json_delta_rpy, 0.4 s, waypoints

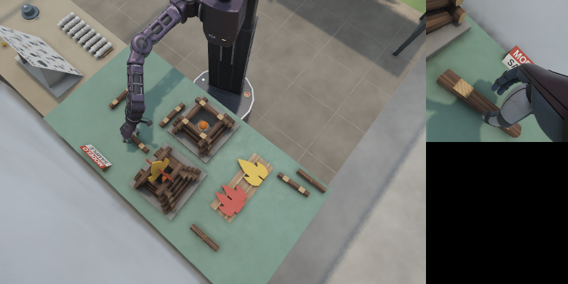R 695 -223 53, -1 0 -100, 93 -38 -1, 37, tips 13 15 104, 20 64 106, 6 65 105, -9 34 55, -18 32 49. Base. Camera 939 285 1225, -29 -11 -95, -36 93 0

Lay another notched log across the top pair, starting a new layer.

{"arm": {"position": {"x": -0.5, "y": -1.2, "z": -33.0}, "rotation": {"roll": -0.4, "pitch": 0.0, "yaw": -0.1}, "grip": 0.28, "thumb": {"thumb_x": -0.5, "thumb_y": 7.1, "thumb_z": -0.4}, "index": {"index_x": 0.0, "index_y": -7.0, "index_z": -0.8}, "middle": {"middle_x": -0.3, "middle_y": -6.6, "middle_z": -0.8}, "ring": {"ring_x": 0.0, "ring_y": 0.0, "ring_z": 0.7}, "little": {"little_x": 0.3, "little_y": 0.1, "little_z": -0.2}}, "base": {"forward": 0.1, "left": 0.1, "turn_left": 0.0}}
